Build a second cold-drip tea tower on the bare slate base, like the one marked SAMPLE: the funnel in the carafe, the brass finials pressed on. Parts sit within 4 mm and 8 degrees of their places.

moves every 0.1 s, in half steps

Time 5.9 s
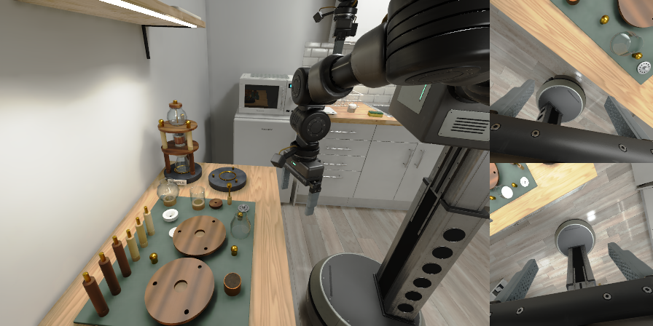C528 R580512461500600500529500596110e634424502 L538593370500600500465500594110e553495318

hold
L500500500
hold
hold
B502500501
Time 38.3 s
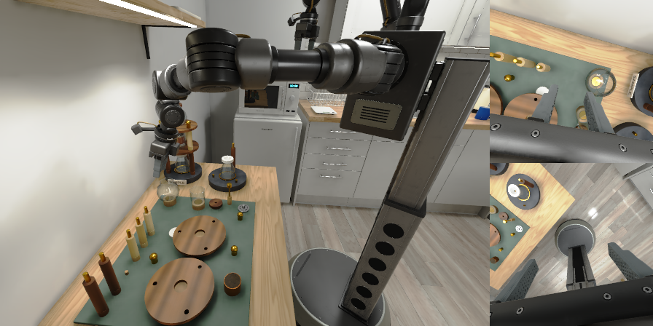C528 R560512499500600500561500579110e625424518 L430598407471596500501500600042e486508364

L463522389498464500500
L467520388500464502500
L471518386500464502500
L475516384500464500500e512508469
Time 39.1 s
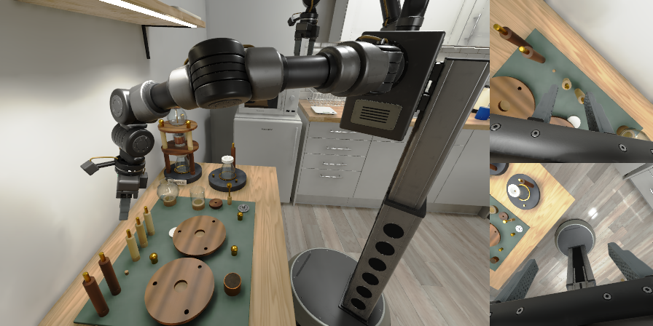C528 R560512499500600500561500579110e625424518 L420604363474596486455500589042e490513353

L490506394500470502500
L492508398500476502500
L492508404500484500500
L494508420500490500500
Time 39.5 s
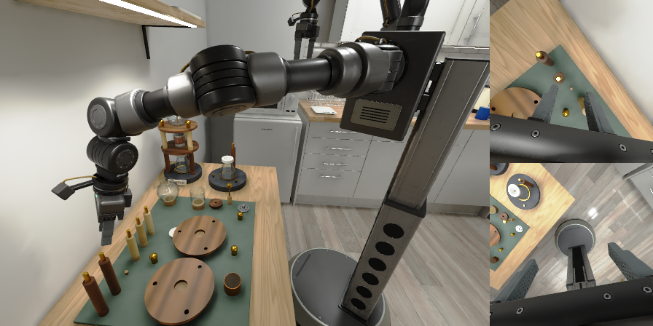C528 R561512499500600500561500579110e625424518 L418606344476596483443500582042e492515350

L495508442
L497506468
L499502486498500500500
hold
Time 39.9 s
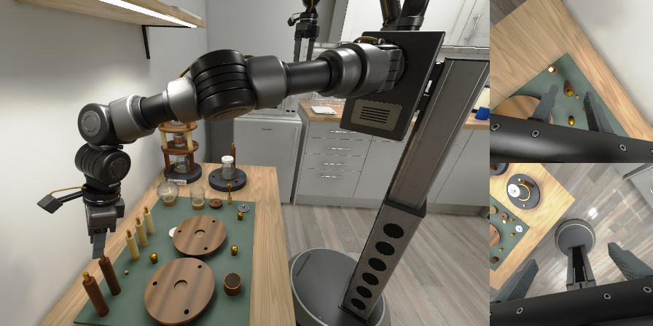C528 R560512499500600500561500579110e625424518 L418607338476595483441500581042e492517350

hold
hold
hold
L502518500
L504536500
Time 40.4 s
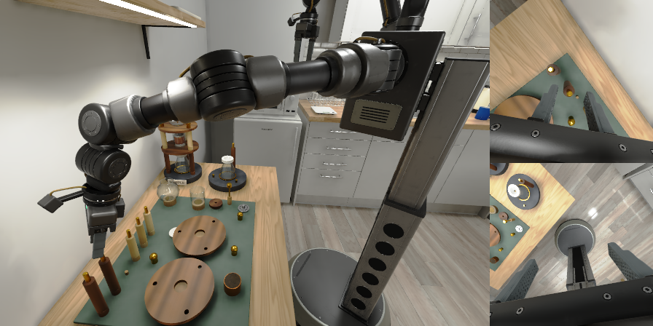C528 R560512499500600500561500579110e625424518 L418607338476595482441500581042e492517351

L504556500
L500562502
L500558502
L500548502
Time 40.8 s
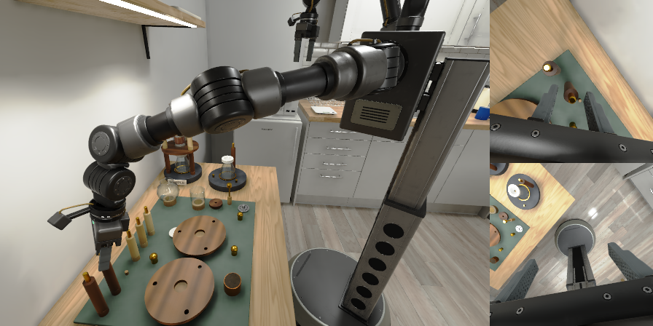C528 R560512499500600500561500579110e625424518 L418619338476595482441500581042e491525355

L500532500
L500522500500500500473
L502512500
hold
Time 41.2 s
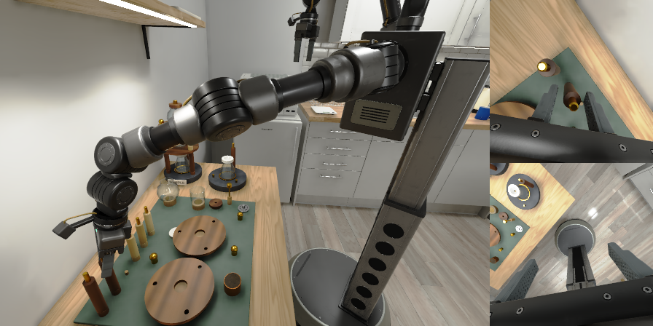C528 R561512499500600500561500579110e625424518 L418624338476595482441500581041e490529358

L500502502
hold
L500500500
L500496500
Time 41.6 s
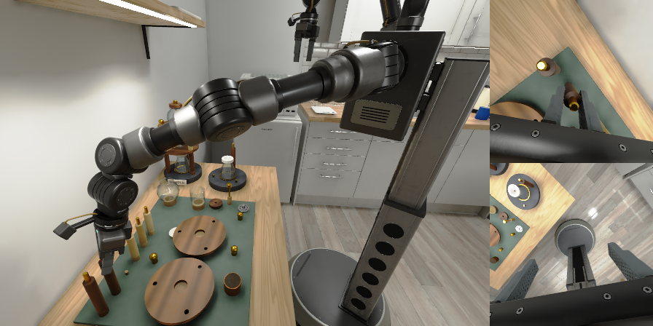C528 R561512499500600500561500579110e625424518 L418624338476595482441500581022e490529358

L500478500
L502456502500502500490
L511438507
L519430517502504500500
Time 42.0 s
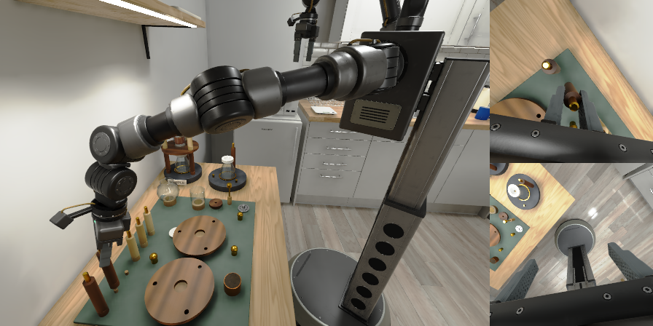C528 R560512499500600500561500579110e625424518 L419616339476595482442500582022e491523353

L531432534502508500500
L540436549500516500500
L548444570500522500500e530456443
L553452586500526500500e523466458
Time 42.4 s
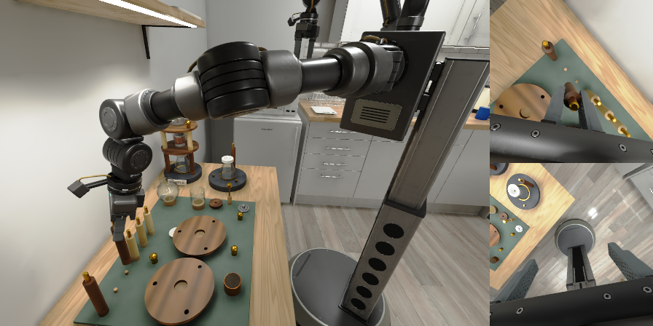C528 R560512499500600500561500579110e625424518 L427604349474595485451500587022e497514341

L554462602500528498500
L553472608500530498500
L549480612500530498500
L545486615500530500500
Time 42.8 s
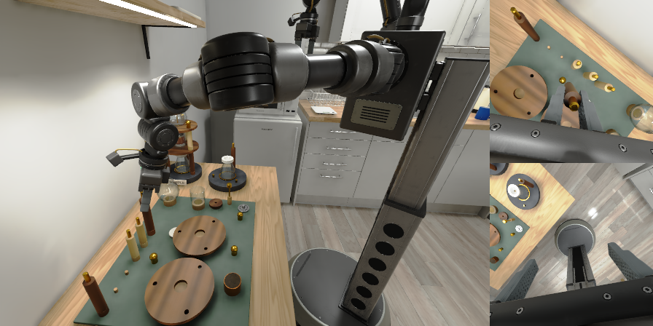C528 R561512499500600500561500579110e625424518 L435599367472595490467500594022e498510338

L545490617500530500500
L545494615500530498500
L545496615502530498500e473492544
L545498615502530498500e472488550
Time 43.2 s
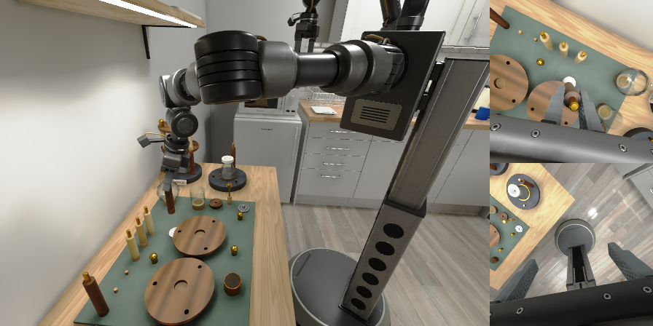C528 R560512499500600500561500579110e625424518 L445598391470595496488500599022e495510345

L547496615502530500500
L549498614500530500500
L553498610500530500500
L557498610500530500500
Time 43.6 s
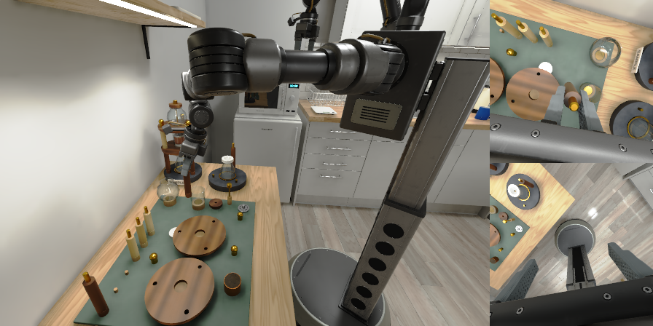C528 R560512499500600500561500579110e625424518 L454597413470595502508500600022e489508356

L561500606500528500500
L565500605500530500500e474494580
L568504603500530498500e478496582
L570506601500530498500e481498586
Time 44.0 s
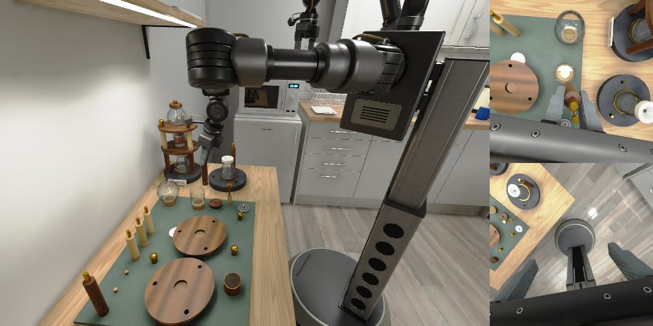C528 R560512499500600500561500579110e625424518 L466598433471595508528501596022e485508370

L574512596500530498500e485508585
L576518594502530500500e489510585
L578526592502530500500
L575530588500528500500
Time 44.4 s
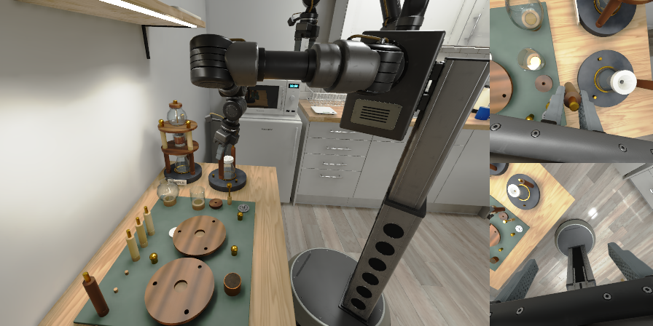C528 R560512499500600500561500579110e625424518 L480601451473595514546500589022e482510387

L575538586500524500500
L571542581500520500500
L557538566502512500500
L540528547
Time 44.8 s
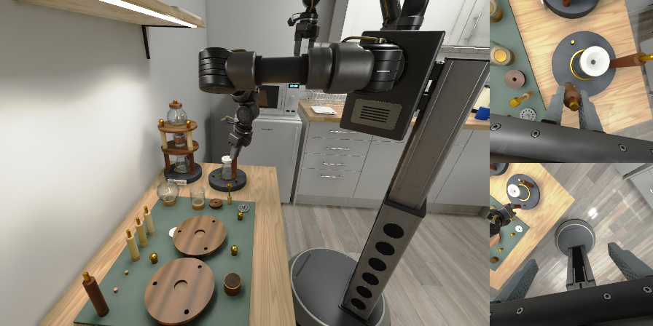C528 R561512499500600500561500579110e625424518 L493609465475595516556500583022e483516404

L520516522500502500500
L507504507
hold
hold
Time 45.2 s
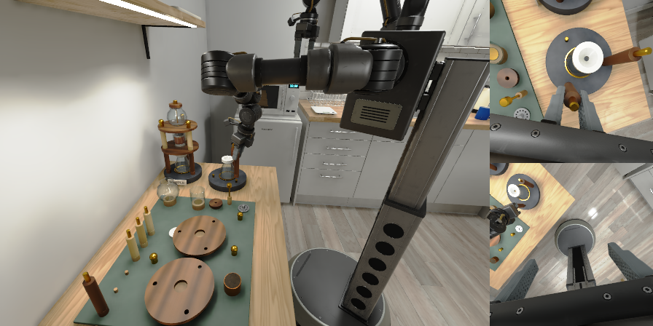C528 R560512499500600500561500579110e625424518 L494610467475596516556500583022e484518409

hold
L500510500e498500500
L500520498
L500522498
L500518498
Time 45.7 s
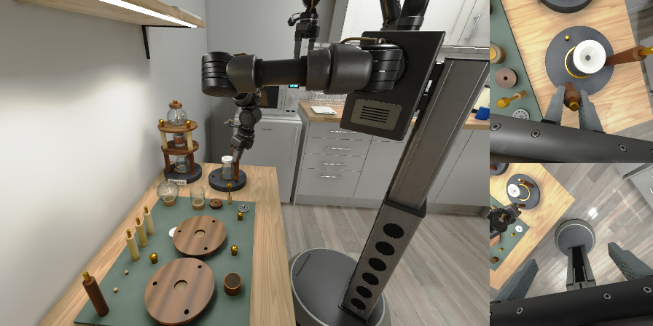C528 R561512499500600500561500579110e625424518 L494613467475596516556500583022e484519409

L500516500
L502518500
L500520500
L500520500
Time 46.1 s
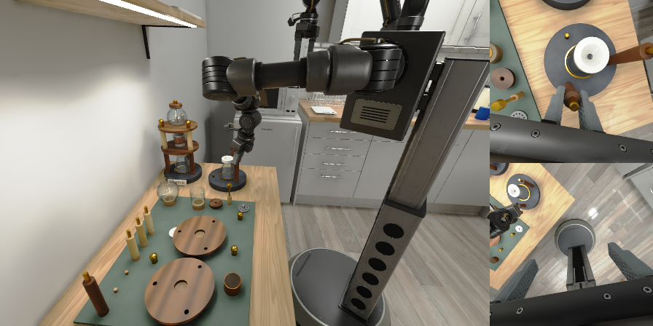C528 R561512499500600500561500579110e625424518 L494617467475595517556500583022e484522409

L500512500
hold
hold
L500500500500500500513
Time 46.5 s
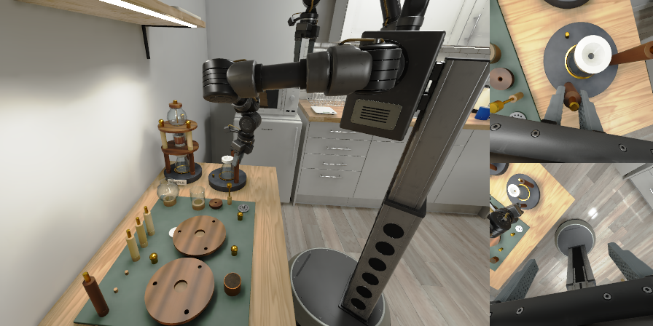C528 R561512499500600500561500579110e625424518 L494618467475595517556500583022e484523409

hold
hold
L500496500
L502478500
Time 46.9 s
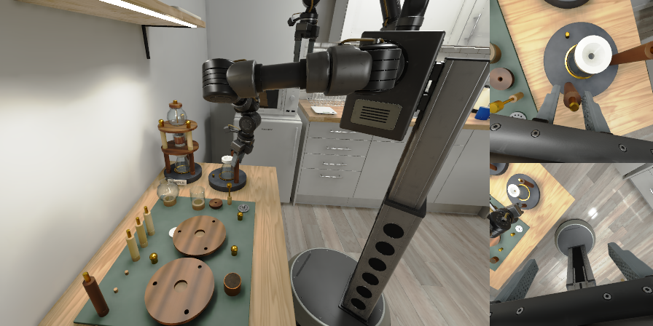C528 R560512499500600500561500579110e625424518 L494618467475595516556500583035e484523409

L500452500
L500420500
L498400498500500500507
Re502500500 L485400491500498500500e494424480
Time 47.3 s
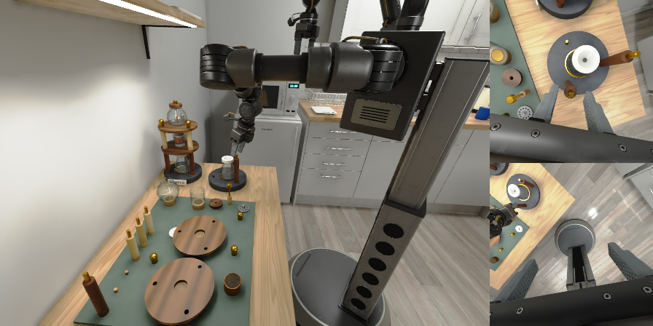C528 R560512499500600500561500579110e625424518 L494605467475595517556500583040e483514408

L468410480500496500500e498416470
Re500500500 L443430462500490498500e498422446
L425442446500486498500
L414458433500484500500
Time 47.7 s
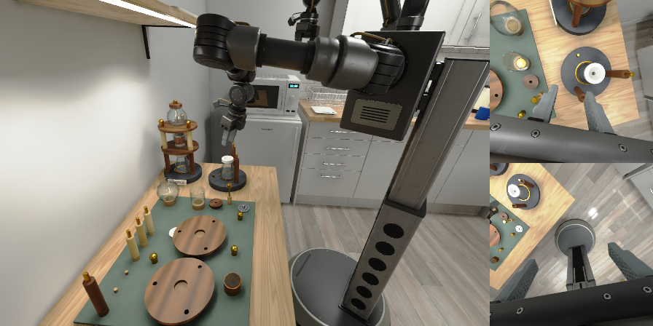C528 R561512499500600500561500579110e625424518 L483589459475596515551500586042e483500398

L414474423500484500500
L413484417500482500500
L415492414500482500500
L419498412498482500500e510502419
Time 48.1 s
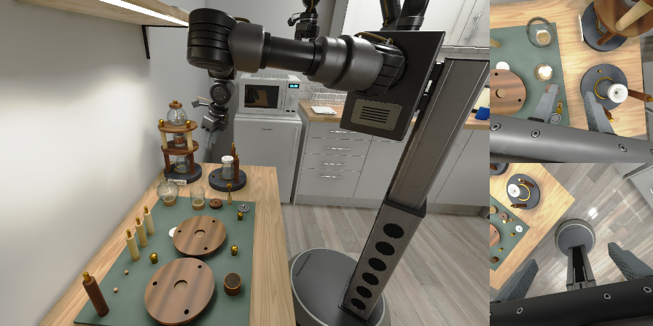C528 R560512499500600500561500579110e625424518 L467586443473596513541499591042e483499380

L422504408498482500500e512504425
L426510406500482502500
L430516403500482502500
L434518401500482500500
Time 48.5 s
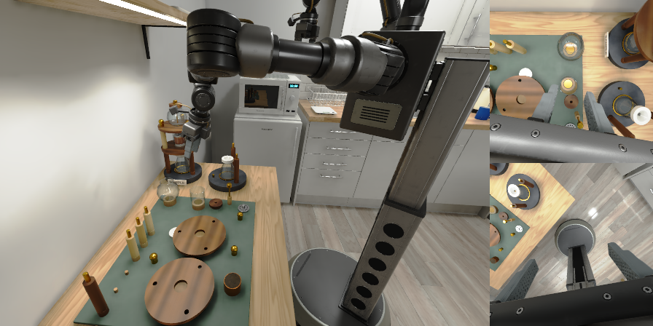C528 R561512499500600500561500579110e625424518 L453588425472596509530500596042e486501366

L436520399500482500500
L440522398500482500500
L444524396500482502500
L447524394498482500500
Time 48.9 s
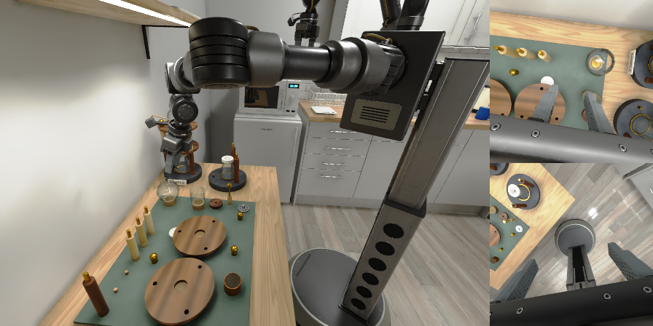C528 R560512499500600500561500579110e625424518 L443592408471596506519500598042e490505354

L449524394500482500500
L452524396500482500500
L455526391500480502500
L459524393498482502500
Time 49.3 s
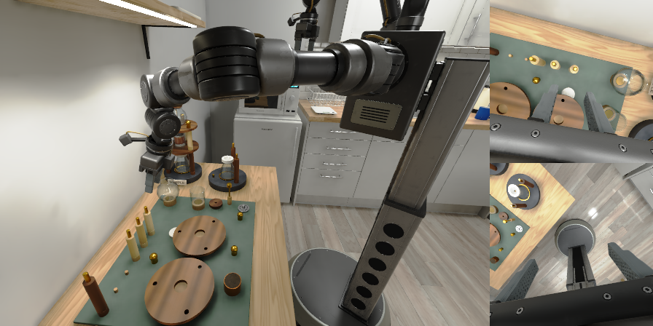C528 R560512499500600500561500579110e625424518 L432598385471596502506499600042e494508346

L461524389498482502500
L463522389500482500500
L465522386500482500500e509508481
L467520388500482500500e505506490
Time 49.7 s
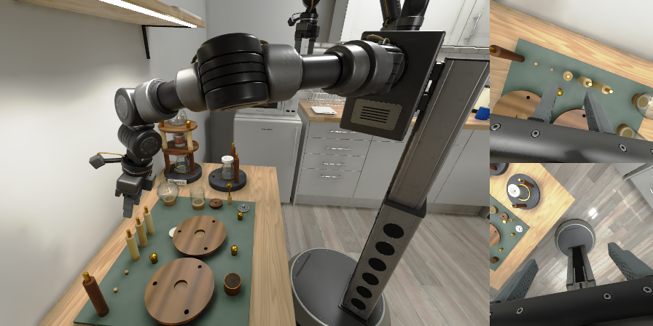C528 R560512499500600500561500579110e625424518 L425602364471596499494500600042e496511341

L469518386500482502500
L473514384500482502500
L475514384498482502500
L477512385498484500500
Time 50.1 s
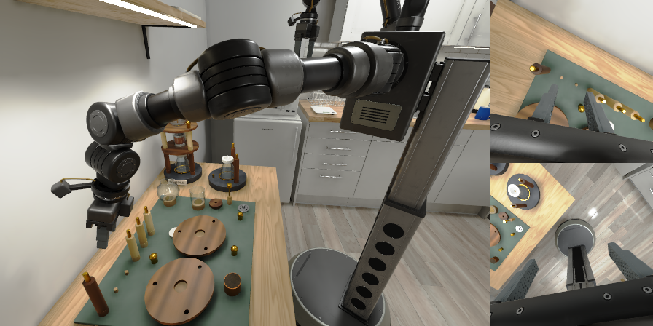C528 R560512499500600500561500579110e625424518 L421605344471596496484500599042e497513340

L477512393500488500500
L483510413
L487508439
L493504468
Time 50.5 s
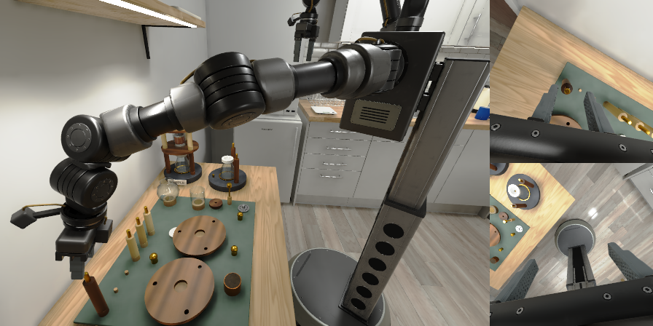C528 R560512499500600500561500579110e625424518 L417607327471596494478499598042e495518344

hold
hold
hold
L500500500
L500504500
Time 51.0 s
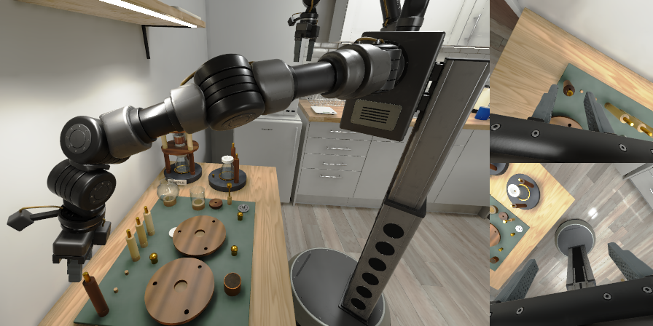C528 R561512499500600500561500579110e625424518 L417607325471596494478499598042e495519345

L500518500
L502536500498500500500
L502554500
L500562500
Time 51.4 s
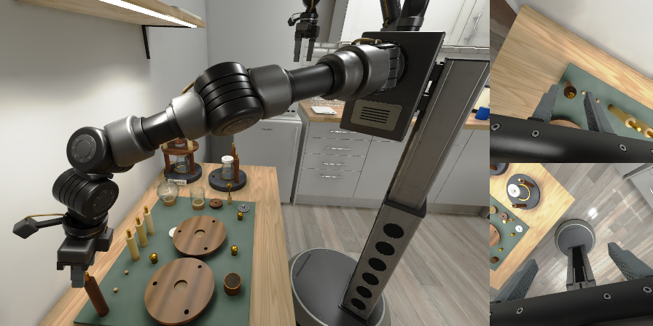C528 R561512499500600500561500579110e625424518 L417613325471596493478500598042e494523347

L500556500
L500546500
L502532500
L502522500500500500473
